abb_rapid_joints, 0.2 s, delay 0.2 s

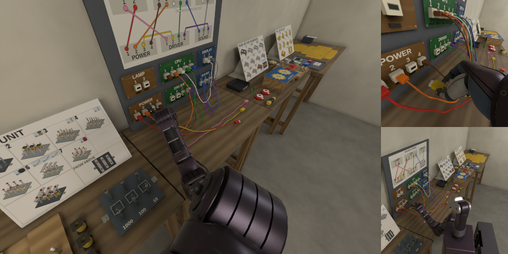R joints 18 23 31 92 -13 -72 75, 484 -545 976, 59 -11 -80, -13 -99 4, 7, tips 15 26 104, 13 53 105, 6 38 52, -9 36 47, -18 35 43. Torso joints 752. Base. Head -63 43. Camera 88 -77 1478, 34 -65 -68, -89 -46 0
MoveAbsJ [18.2,22.6,31.1,92.3,-13.0,-72.2,74.6], vmax, fine, tool0;
g_MoveTo 6.7;
Set_thumb [15.0,26.1,104.4];
Set_index [12.8,52.6,104.8];
Set_middle [5.8,38.3,52.4];
Set_ring [-8.9,36.4,46.7];
Set_little [-18.2,34.9,42.7];
Set_torso [751.6];
Set_base [0.0,0.0,0.0];
Set_head [-62.6,43.1];

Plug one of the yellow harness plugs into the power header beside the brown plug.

MoveAbsJ [31.9,23.0,26.9,72.4,-28.9,-68.4,86.9], vmax, fine, tool0;
g_MoveTo 0.0;
Set_thumb [16.3,49.0,95.4];
Set_index [17.4,29.3,94.3];
Set_ring [-9.1,36.6,46.4];
Set_little [-17.9,34.8,42.7];
Set_base [-0.1,-0.1,0.0];
